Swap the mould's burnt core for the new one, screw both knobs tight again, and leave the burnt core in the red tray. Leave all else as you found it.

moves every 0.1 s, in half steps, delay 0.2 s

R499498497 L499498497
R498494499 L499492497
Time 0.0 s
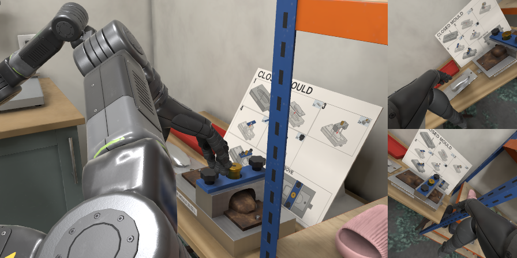C522 R496573389500600500589500546096t515488623i521606624m504606625r487607622l472604602e488549303 L455574492500600500411500454096t515512623i521394624m504394625r487393622l472396602e370568503

R497482498e497492501 L498482496e505496496
R495468497501500498500e495480501 L497468498501500498500e504486493
R496458495e489468498 L495458497e502474489
R498454496e489460498 L495452497e503466490
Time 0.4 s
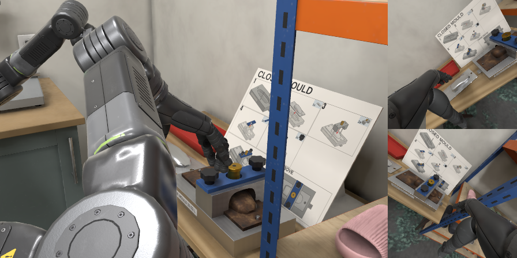C522 R496570389500600500589500546096t515488623i521606624m504606625r487607622l472604602e488549304 L455572492500600500411500454096t515512623i521394624m504394625r487393622l472396602e371567503

R498442499e489454503 L499442497e510460487
R498446499e489456503 L501444498e509460489
R499452497e489458498 L499450497e503460490
R499460497e490460497 L498460499e498464492
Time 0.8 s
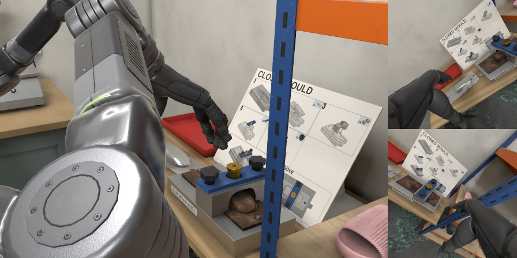C522 R496560389500600500589500546096t515488623i521606624m504606625r487607622l472604602e486540303 L455561492501600500411501454096t515512623i521394624m504394625r487393622l472396602e372561500

R498458499e489460498 L498458499e498464492
R498456499e491458499 L499456497e501462491
R501454498e491456499 L499454497e502460492
R501462498e492462498 L499462497e500464493
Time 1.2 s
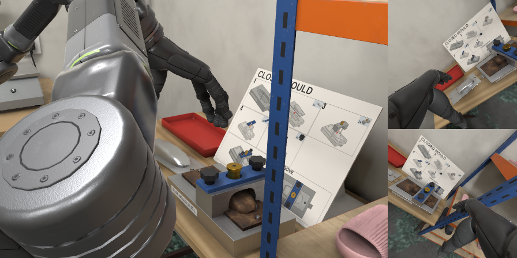C522 R496551389500600500589500546096t515488623i521606624m504606625r487607622l472604602e484532303 L455552492500600500411500454096t515512623i521394624m504394625r487393622l472396602e372552499

R499460497e494460499 L500460500e500464493
R498458499e494458499 L501456498e500460493
R498454499e494456499 L499454497e502460492
R499454497e494454499 L499452497e504460493
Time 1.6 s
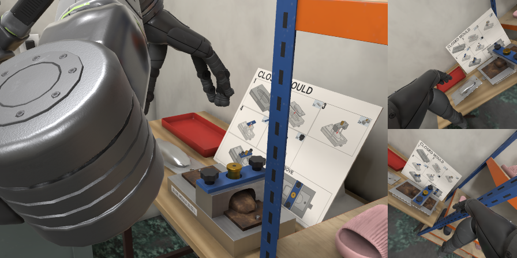C522 R496544389500600500589500546096t515488623i521606624m504606625r487607622l472604602e482523303 L455545492500600500411500454096t515512623i521394624m504394625r487393622l472396602e372544497

R499456497e496458500 L498456499e504462493
R499460497e496460500 L498458499e503464495
R500460500e497462501 L501460498e503466495
R501460498e497462501 L499460497e506466494
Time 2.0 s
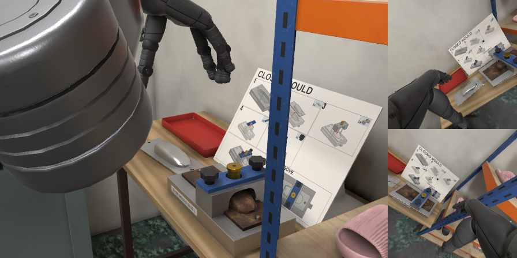C522 R496535389500600500589500546096t515488623i521606624m504606625r487607622l472604602e481514303 L455536492500600500411500454096t515512623i521394624m504394625r487393622l472396602e373536495

R499462497500500500500e498462499 L499464497e504468493
R499472497e498470499 L498472499e503476495
Re500484500 L498484499e505490496
hold
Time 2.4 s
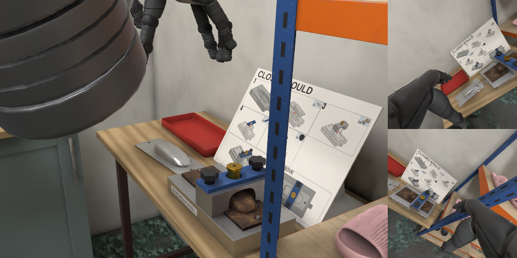C522 R496526389500600500589500546096t515488623i521606624m504606625r487607622l472604602e480506303 L455528492500600500411500454096t515512623i521394624m504394625r487393622l472396602e374529494

R497496498
hold
hold
hold
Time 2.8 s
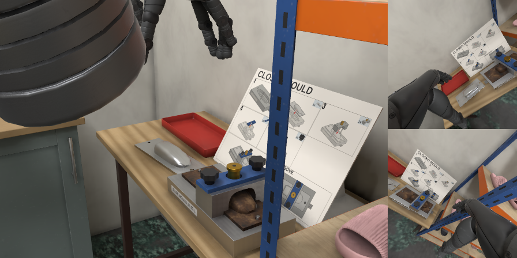C522 R496526389500600500589500546096t515488623i521606624m504606625r487607622l472604602e480504303 L455527492500600500411500454096t515512623i521394624m504394625r487393622l472396602e374528494

hold
Li501500500r500508501l500501501
Li502500500m501500500r500538496l502520507
Lm502500500r502563471l505552499
Li502500500r502555450l507563472
Lr502529451l505543453
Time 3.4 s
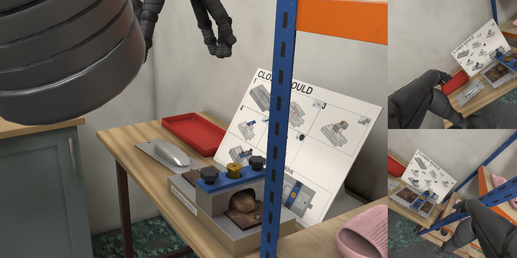C522 R496525389500600500589500546096t515488623i521606624m504606625r487607622l472604602e480503303 L455527492500600500411500454096t515512623i522395624m504394625r487405623l472400604e374528494

R499498497 Lr501506474l502516460
Ll500500483
Lr501500498l501500497
R495498485 L499504486499506502500t500495501i500509501m500506500r500499496l501499497
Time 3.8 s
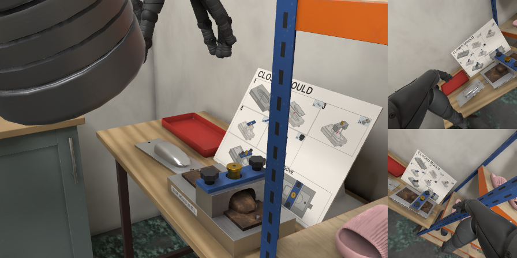C522 R496525389500600500589500546096t515488623i521606624m504606625r487607622l472604602e480503303 L455527492500600500411500454096t515512623i524395624m506394625r489460570l478462566e374528494

R488498465 L502516466499518502500t500489501i500514501m500511500
R483500446 L504530442500532500500t500489501i500514500m500512500r500500498
R482500433 L508542421501544498500t500487500i500511500m500512500l500500499
R479500429 L509552407500552500500t500488500i500512500m500512500
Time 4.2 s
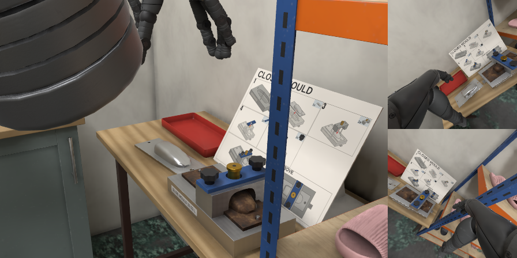C522 R495525386500600500589500546096t515488623i521606624m504606625r487607622l472604602e480504300 L455528490500600499409499459091t515507624i524403626m506399625r490460567l479461561e374529494

R479502429 L509556403500554500500t500487500i500513500m500512500
R480502432 L509556403500556500500t500487500i500506500m500512500
R480502432 L509556403498556499500t500495500i500505500m500505500
R480500432 L509556403497556501500t500497500m500505500
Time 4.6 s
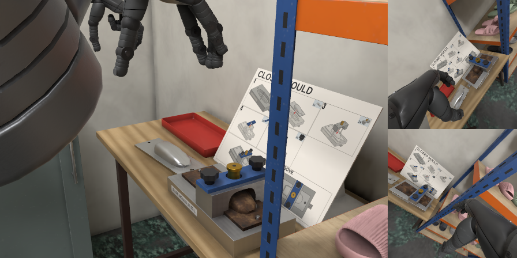C522 R492526372501600500589499546096t515488623i521606624m504606625r487607622l472604602e476506287 L457539472500600500400500493061t515492624i524419625m506414625r490460566l479461560e374537492

R478500431 L508556405497554501500t500497500m500503500
R478500431 L508556405500554500500t500490499i499505499m500506499r500500499l500500499
R479502434 L507556406500554500500t500499500i500501500m500502500r500500499l500500499
R479502434 L508556405498556499500t500493499i500503499m500504499
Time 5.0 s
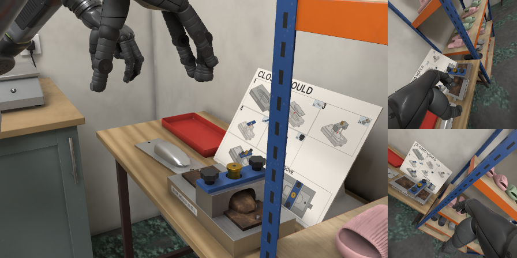C522 R488527358501600500589499546096t515488623i521606624m504606625r487607622l472604602e469508273 L460551452499600500405500533048t515485624i524423625m506422625r490460566l479461560e378544488

R478500431 L508554405498556499500t500503500i500498500m500499500r500500501l500500501
R478500431 L508556405500556500500i500498500r500500501l500500501
R479500434 L507556406500554500500
R479502434 L507556406498554499500
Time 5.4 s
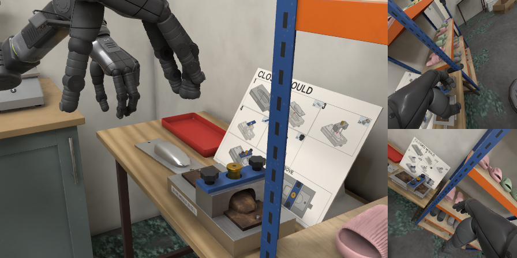C522 R484527344501600500589499546096t515488623i521606624m504606625r487607622l472604602e459510260 L462563432499600500426500567038t515479624i523426625m506426625r490460566l478461559e385552481

R479502434 L507556406498554499500
R478500436 L509556407498554499500
R478500436 L508554409500554500500
R478500436 L508548421500548500500
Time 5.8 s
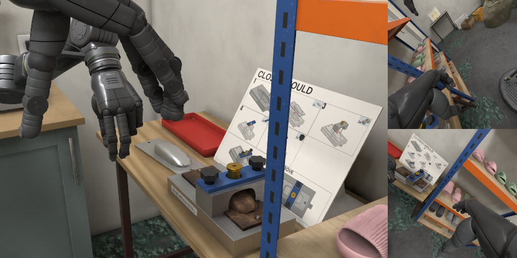C522 R480528330500600500589500546096t515488623i521606624m504606625r487607622l472604602e444513248 L464575412499600500457500590044t515482624i523424625m506424625r490460566l478461560e395557471

R479500434 L505536438498538499500
R478500438 L502522462498524499500
R482500445e429518479 L499510486
R486500461e450516491 L498502499
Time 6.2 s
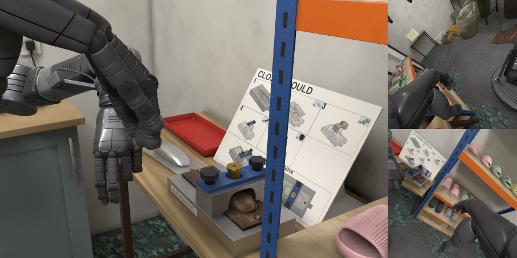C522 R476529316500600500589500546096t515488623i521606624m504606625r487607622l472604602e427515240 L466585395499600500490500600044t515482624i523424625m506424625r490460566l478461560e405559459

Re476510497
R498498499
hold
hold
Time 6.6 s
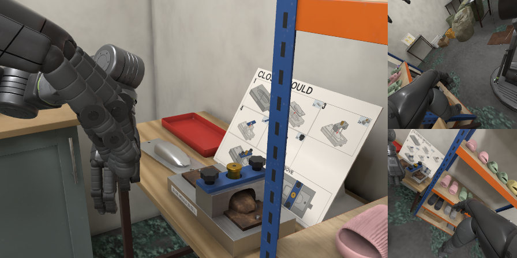C522 R473529307500600500589500546096t515488623i521606624m504606625r487607622l472604602e416518237 L465587393499600500495500600044t515482624i523424625m506424625r490460566l478461560e406560457

hold
hold
R498496503 L498496503
R498496503
hold
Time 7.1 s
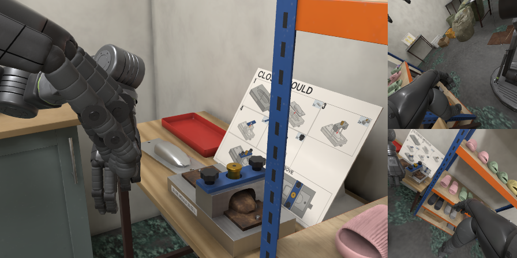C522 R473529307500600500589500546096t515488623i521606624m504606625r487607622l472604602e416518237 L466587393499600500495500600044t515482624i523424625m506424625r490460566l478461560e406560457

hold
B503501500
B511505498
B523511496
L505500508 B535516494
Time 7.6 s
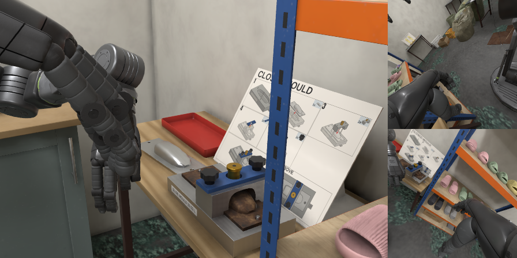C522 R473529307500600500589500546096t515488623i521606624m504606625r487607622l472604602e417518237 L466587393499600500494500600044t515482624i523424625m506424625r490460566l478461560e406560458

B545520493
B553524491
B557526490
B560527490
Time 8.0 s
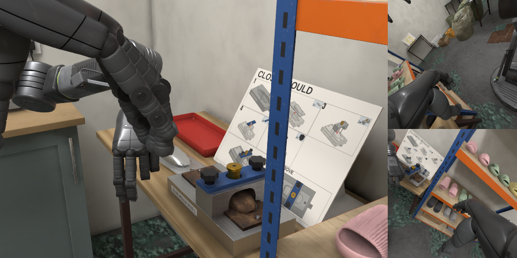C522 R481529317501600500590499544096t515488623i521606624m504606625r487607622l472604602e425517248 L475586403500600500496500600044t515482624i523424625m506424625r490460566l478461560e416559469

B558526490
B556525491
B549522492
B541519493
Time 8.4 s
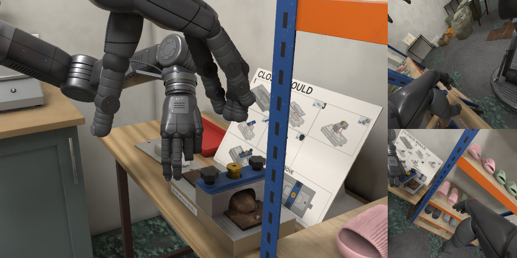C522 R497529335500600500591500542096t515488623i521606624m504606625r487607622l472604602e437518267 L493586421499600500499500600044t515482624i523424625m506424625r490460566l478461560e436559488

B530514495
B518508497
hold
hold
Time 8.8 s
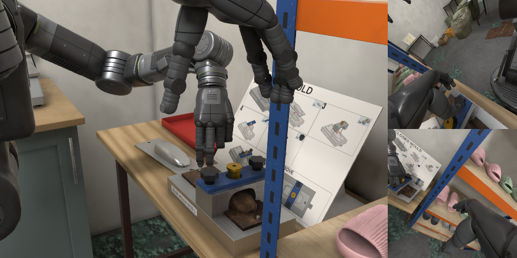C522 R509529349500600500592500540096t515488623i521606624m504606625r487607622l472604602e447518281 L507587435499600499501501600044t515482624i523424625m506424625r490460566l478461560e451559502

hold
hold
hold
hold
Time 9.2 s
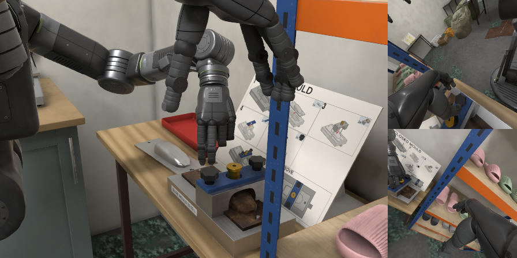C522 R509529348500600500592499539096t515488623i521606624m504606625r487607622l472604602e447518282 L507586434500600500501500600044t515482624i523424625m506424625r490460566l478461560e452560503

hold
hold
hold
R497498501 E502504
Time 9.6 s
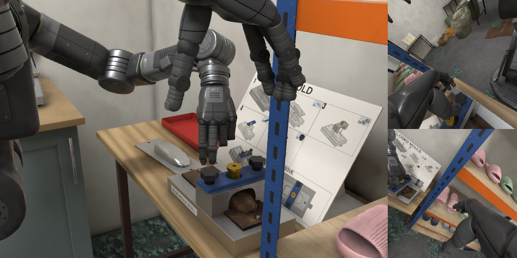C522 R510529349500600500592500540096t515488623i521606624m504606625r487607622l472604602e448518282 L508586435499600500501500600044t515482624i523424625m506424625r490460566l478461560e452559503

E513523
E529550
E542573
E543575
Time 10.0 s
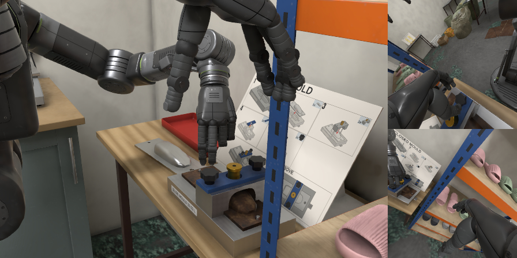C522 R509529349500600500592500539096t515488623i521606624m504606625r487607622l472604602e448518282 L508586435499600500501500600044t515482624i523424625m506424625r490460566l478461560e452559503

E531554
hold
hold
hold
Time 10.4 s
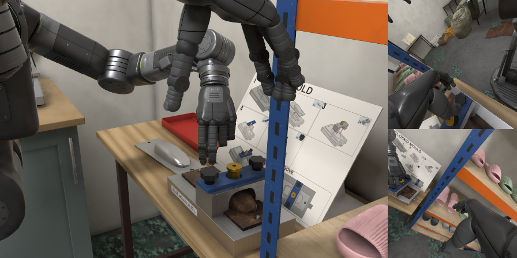C522 R509529349500600500592500540096t515488623i521606624m504606625r487607622l472604602e448518282 L508586435499600500501500600044t515482624i523424625m506424625r490460566l478461560e452559503

hold
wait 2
L503514502
L507530501501500498500
L507540501
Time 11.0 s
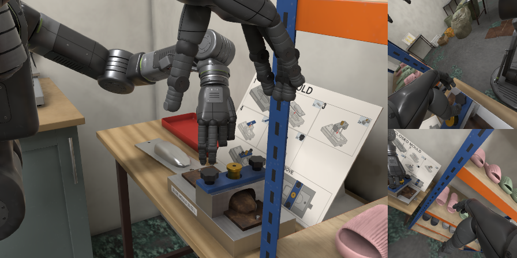C522 R509529349500600500592500539096t515488623i521606624m504606625r487607622l472604602e448518282 L508586435499600500501500600044t515482624i523424625m506424625r490460566l478461560e452559503

L504540501t500497500i500502500m500502500
L500540503t500495500i500504500m500504500
L499534502
L499520502t500496500i500504500m500504500
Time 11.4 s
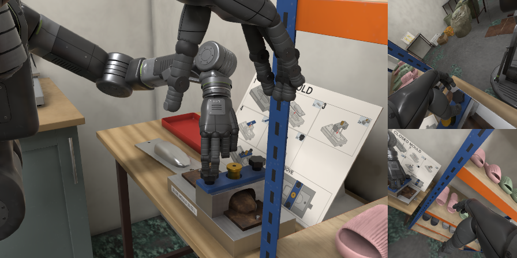C522 R509529349500600500592500539096t515488623i521606624m504606625r487607622l472604602e448518282 L509594435500600500501500600043t515482624i523424625m506424625r490460566l478461560e451562502

Lt500502500i500504500m501504500
Lm501504500
Li500504500m500504500
Li500504500m500499500
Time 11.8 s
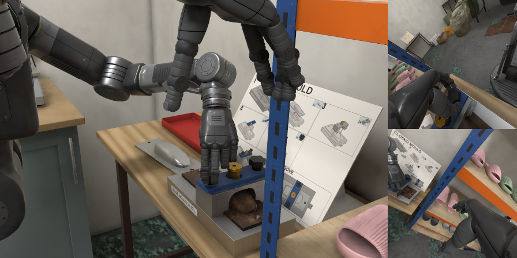C522 R509529349500600500592500540096t515488623i521606624m504606625r487607622l472604602e448518282 L509599435500600500501500600035t515479624i523429625m506429625r490460566l478461560e450564501

L500500503500494500500i500499500m499500500
L499500504500470500500t501481496i499507498m500508497r500500498l501500498
L499498504500442500500t503465489i498516495m499517494r500500497
L499498502498428499500t503466489l501500497
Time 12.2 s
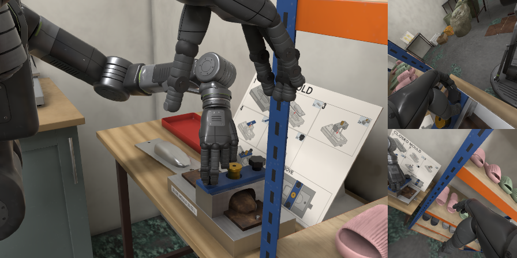C522 R509529349500600500592500539096t515488623i521606624m504606625r487607622l472604602e448518282 L509599435500600500500500600035t515481624i524431625m506430625r490460566l478461560e450564501

L499498502498424499500t504468489i498518495m499519493r500500497l501500497
L499498502500426500500t504468489r500500497
L500498500500426500500t505464486i497520494m500520492r500500497l500500498
L499498502500424500500t506459482i497522492m500522490r500500497l500500498
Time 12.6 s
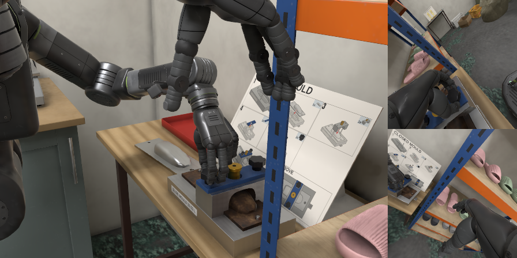C522 R509529349500600500592500540096t515488623i521606624m504606625r487607622l472604602e448518282 L509599435500600500455500589030t514476624i524432625m505432625r490460563l479461557e442569505

L499498502500428500500t507455479i496523491m500524489l500500498
L499498502500454500500r500499497l500499498
Li496523491m498524488l500499498
L499498502500498500500t508455478m496525488l500499498
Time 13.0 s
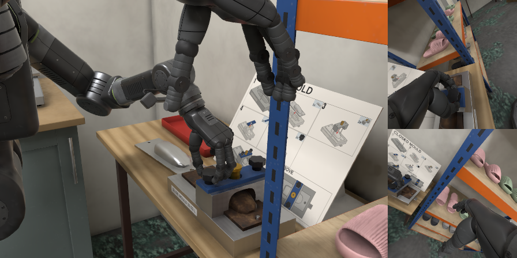C522 R509529349500600500592500539096t515488623i521606624m504606625r487607622l472604602e448518282 L509599435500600500416500555029t514476624i525433625m507432625r490460560l479461554e437575502

Lt508457481i497522492m497523489r499499498l500499498
Lt506470489i498515495m501516493r500499499
Lt502490498i499505499m502505498r500500501l500500501
L499496502t499501500i500500499m501499500
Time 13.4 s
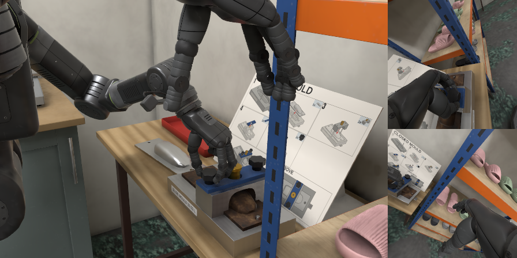C522 R509529349500600500592500539096t515488623i521606624m504606625r487607622l472604602e448518282 L509599435500600500412500548028t514476624i524433625m504433625r490460558l479459552e437576501

Lt499501500i499499500m501498500
Lt499501500i499499500m501498500
Lt499502500i500498500m500498500
L502498501t500505500i500495500m500495500r500500501l500501501
